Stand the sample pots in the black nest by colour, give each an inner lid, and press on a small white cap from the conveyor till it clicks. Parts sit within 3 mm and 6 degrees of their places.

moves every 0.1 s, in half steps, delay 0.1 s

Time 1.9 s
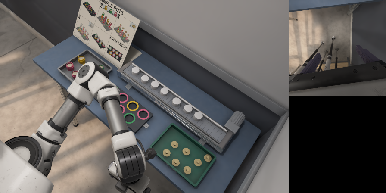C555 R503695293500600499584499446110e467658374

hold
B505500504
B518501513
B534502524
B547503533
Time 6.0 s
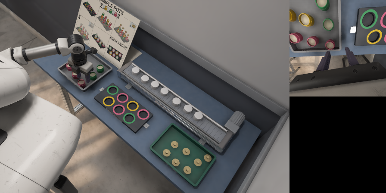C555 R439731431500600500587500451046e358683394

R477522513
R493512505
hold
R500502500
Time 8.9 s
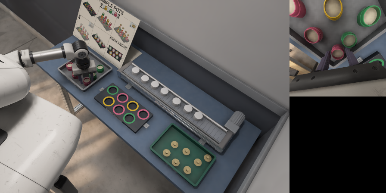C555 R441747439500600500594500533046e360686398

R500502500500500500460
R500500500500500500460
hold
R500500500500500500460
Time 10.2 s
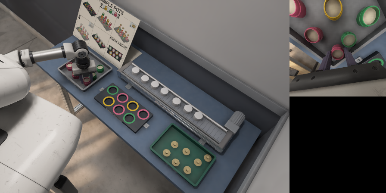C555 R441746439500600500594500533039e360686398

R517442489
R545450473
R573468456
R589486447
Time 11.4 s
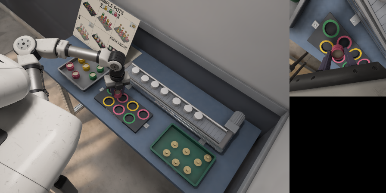C555 R487734411500600500594500533039e394674418

R592500446
R592502446
R589506447
R576518454
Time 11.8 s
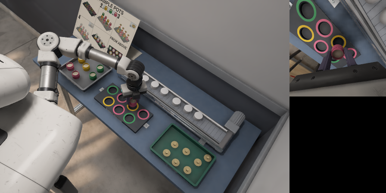C555 R504734401500600500594500533039e416672423

R561526465
R535530480
R512526493
R500516500
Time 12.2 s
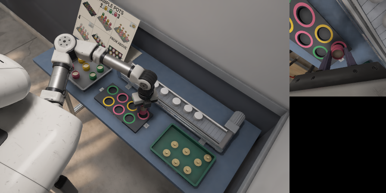C555 R517740394500600500594500533039e432673424

hold
R500500500
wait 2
R503506497
R504512494
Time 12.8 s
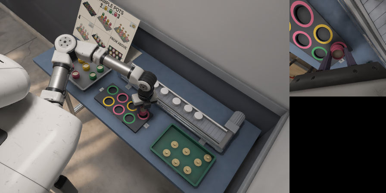C555 R517741394500600500594500533039e432674425

R504518494
R505520496
R503518497
R500512500500500500512
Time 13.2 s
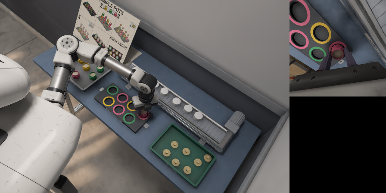C555 R518745392500600500594500533039e434676425

R500506500
R500502500
hold
hold
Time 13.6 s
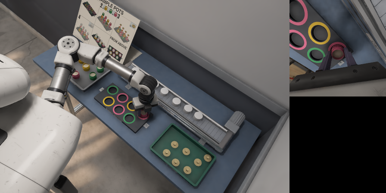C555 R518746392500600500594500533039e434676425

hold
hold
hold
R500488500
R497472503
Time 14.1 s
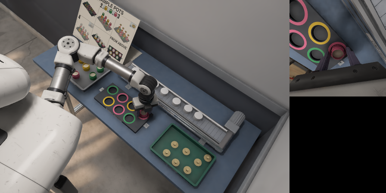C555 R518746392500600500594500533051e434676425

R484454513
R465444527
R441454547
R422474564
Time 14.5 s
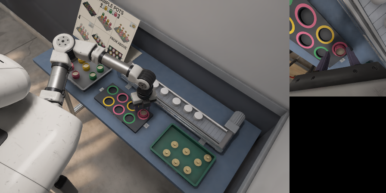C555 R515738395500600500594500533051e429672424

R412492572
R411498572
R409500573
R409500573
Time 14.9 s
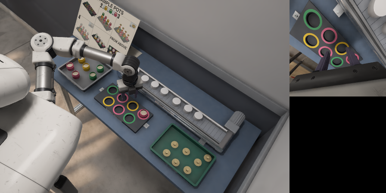C555 R500734407500600500594500533051e407673422

R411500572
R411500572
R411500572
R411500572
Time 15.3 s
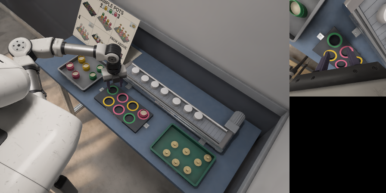C555 R478734425500600500594500533051e387675416

R411502572
R412504572
R419508567
R431514558
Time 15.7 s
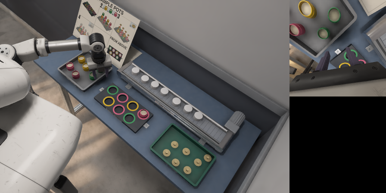C555 R459735440500600500594500533051e374678408

R453520538
R477522518
R492514507
hold
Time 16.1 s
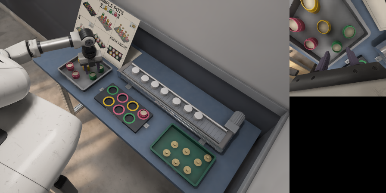C555 R448738449500600500594500533051e369681405

R500500500
hold
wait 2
R500510500
R500520500
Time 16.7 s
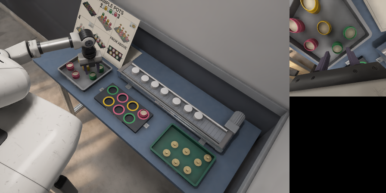C555 R448739449500600500594500533051e369681405

R497528499
R498530501
R500528500
R502520499
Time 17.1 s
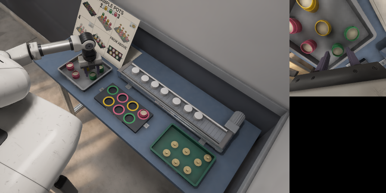C555 R447744449500600500594500533051e368684405

R500510500
hold
hold
R500500500500500500460
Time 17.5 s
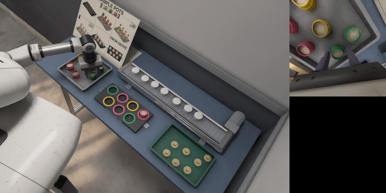C555 R447747449500600500594500533051e368685405

R500500500500500500460
R500500500500500500460
hold
R500500500500500500460
hold
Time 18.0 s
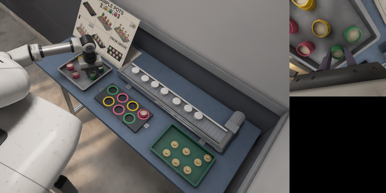C555 R447747449500600500594500533039e368685405

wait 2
R500488500
R501472497
R507450491
R516436481
R538444455
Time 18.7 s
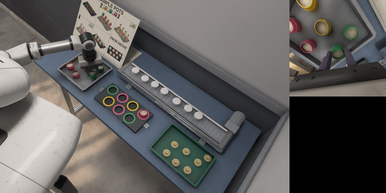C555 R448741448500600500594500533039e368682405

R560466429
R572486415
R573496413
R573500413
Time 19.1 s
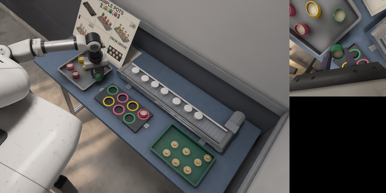C555 R459733435500600501594500533039e373677407

R574500415
R574500415
R573500413
R573500413
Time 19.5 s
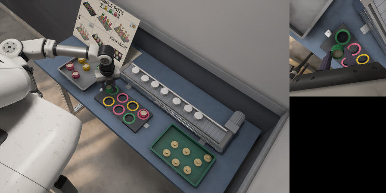C555 R475733417500600500594500533039e384673414

R574500415
R574502415
R570508416
R563520425
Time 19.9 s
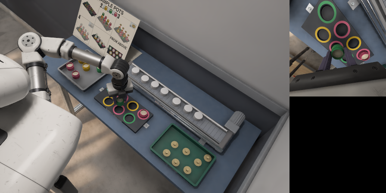C555 R490733399500600500594500533039e403669420

R550532441
R528536467
R510530487
R501516497
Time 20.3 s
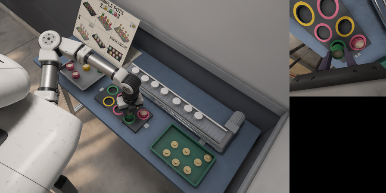C555 R501739386500600500594500533039e419669423

R500506500
hold
hold
R498512501
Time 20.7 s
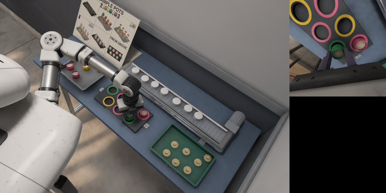C555 R501741386500600500594500533039e419670423

R498524501
R500526500
R500518500502500499512
R500508500
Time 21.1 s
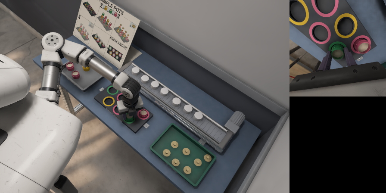C555 R501746386500600500594500533039e420672424

R500502500500500500500
hold
hold
hold
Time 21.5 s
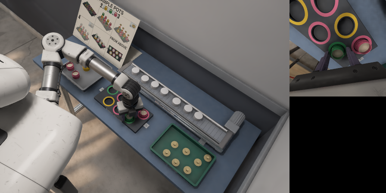C555 R501746386500600500594500533051e420672424

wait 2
R501488502
R498474505
R490454517500506500500
R479444534500514500500
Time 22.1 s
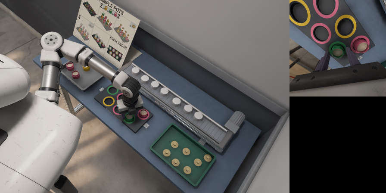C555 R501744386500600500594500533051e419671424

R463456562500520500500
R451476587500524500500
R444490598500526500500
R443498600500528500500
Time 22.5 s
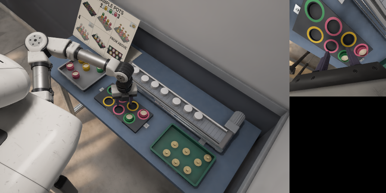C555 R492734401501600500598499518051e406671421

R443500600501528502500
R442502598501528502500
R442502598501528502500
R442500598500526500500
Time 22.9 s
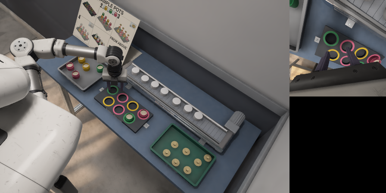C555 R482734420500600500600500500051e391676418

R443500600500526500500
R443500600500528500500
R443502600501528502500
R444504598503526501500
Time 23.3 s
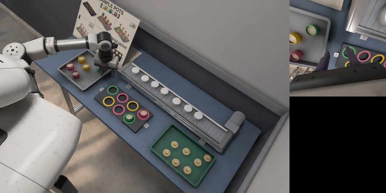C555 R468734444500600499598500478051e382680414

R450508589502528499500
R456514578500528500500
R471520552500522500500
R486522525502516499500
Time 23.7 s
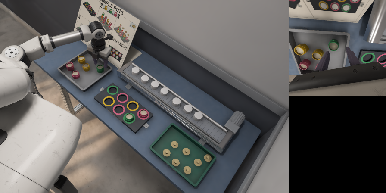C555 R457736461500600499591500459051e380684414

R497514508503510501500
hold
hold
R500500500500500500500
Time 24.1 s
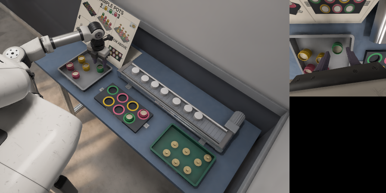C555 R456739463500600500589500454051e380685414

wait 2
R499508498
R497518499
R497528499
R500532500
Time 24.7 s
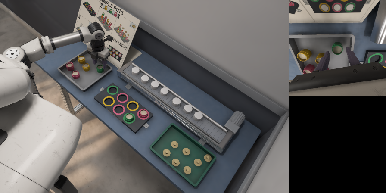C555 R456741463500600500589500454051e380686414

R500528500
R500520500
hold
hold
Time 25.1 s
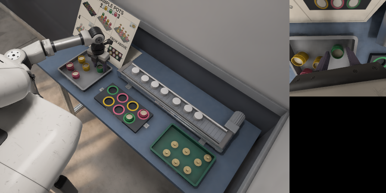C555 R456746463500600500589500454051e380689414

R500500500
R500500500499500498460
R500500500499500498460
R500500500500500500460
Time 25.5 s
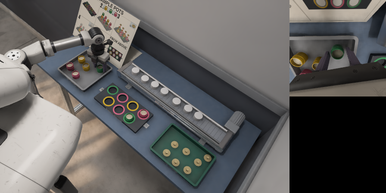C555 R456747463500600500589500454051e379689414

hold
hold
R500500500500500500490
R500500500500500500490
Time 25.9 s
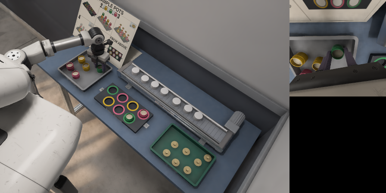C555 R456747463500600500589500454039e379689414

R500500500500500500490
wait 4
R500490500
R500476500
R502452495
R507438484
R525446455
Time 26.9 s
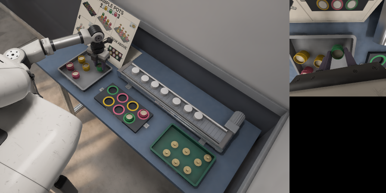C555 R456743463500600500589500454039e379687414

R543464429
R553482412
R554494409
R554502409
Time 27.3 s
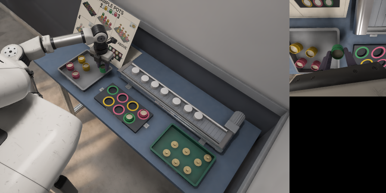C555 R462733452500600500589500454039e381681413

R553510412
R546524426e526510516
R533536444e519522514
R518536469e510520509
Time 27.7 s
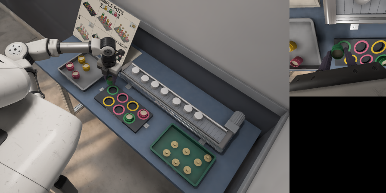C555 R475735432500600500589500454039e385681416

R506528489
R501516497
R500506500
hold
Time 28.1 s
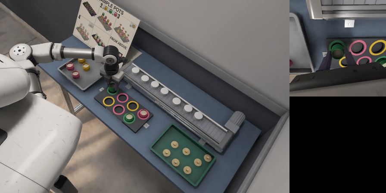C555 R477742428500600500589500454039e387684417

hold
R498512501
R498524501
R498524501
